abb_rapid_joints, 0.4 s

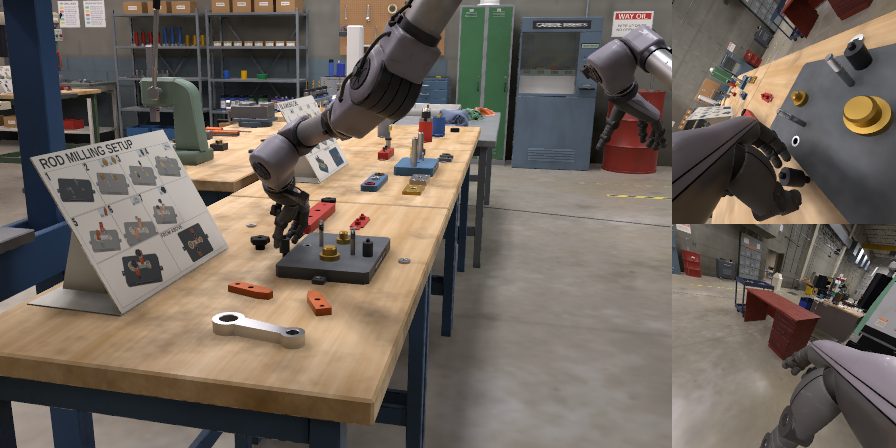R joints -6 2 123 141 96 -95, 419 -300 241, 34 -7 -94, -2 -100 7, 96, tips 15 -12 123, 26 105 124, 5 106 125, -16 106 122, -40 102 103. L joints 18 23 52 58 -45 -86, 525 446 46, 23 22 -95, -69 72 0, 37, tips 15 -21 124, 23 -73 125, 5 -73 126, -11 -40 66, -27 -37 59. Torso joints 737. Base. Camera -838 726 440, 93 -27 -25, -28 -96 0
T_ROB_R: MoveAbsJ [-5.9,2.0,123.2,140.6,96.3,-94.6], vmax, fine, tool0;
T_ROB_R: g_MoveTo 96.0;
T_ROB_R: Set_thumb [15.1,-12.1,123.1];
T_ROB_R: Set_index [25.9,105.5,124.4];
T_ROB_R: Set_middle [5.0,106.4,125.3];
T_ROB_R: Set_ring [-16.1,106.3,121.7];
T_ROB_R: Set_little [-39.7,102.1,103.2];
T_ROB_L: MoveAbsJ [18.1,23.2,52.1,58.2,-44.6,-86.3], vmax, fine, tool0;
T_ROB_L: g_MoveTo 37.3;
T_ROB_L: Set_thumb [14.6,-20.6,124.3];
T_ROB_L: Set_index [22.8,-72.9,125.3];
T_ROB_L: Set_middle [5.0,-72.9,125.7];
T_ROB_L: Set_ring [-11.3,-40.0,65.7];
T_ROB_L: Set_little [-27.0,-37.2,58.9];
Set_torso [736.7];
Set_base [0.0,0.0,0.0];

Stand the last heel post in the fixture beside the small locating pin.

T_ROB_R: Set_thumb [15.0,-12.0,123.1];
T_ROB_R: Set_index [25.9,105.4,124.4];
T_ROB_R: Set_middle [5.0,106.3,125.3];
T_ROB_R: Set_ring [-16.1,106.2,121.8];
T_ROB_R: Set_little [-39.7,102.0,103.2];
T_ROB_L: MoveAbsJ [17.9,23.2,52.3,58.1,-44.7,-86.1], vmax, fine, tool0;
T_ROB_L: g_MoveTo 32.2;
T_ROB_L: Set_thumb [14.7,-24.6,124.3];
T_ROB_L: Set_index [22.8,-69.4,125.3];
T_ROB_L: Set_middle [5.0,-68.4,125.7];
T_ROB_L: Set_ring [-11.5,-39.7,65.7];
T_ROB_L: Set_little [-27.4,-37.6,58.3];
Set_base [0.2,0.0,0.0];
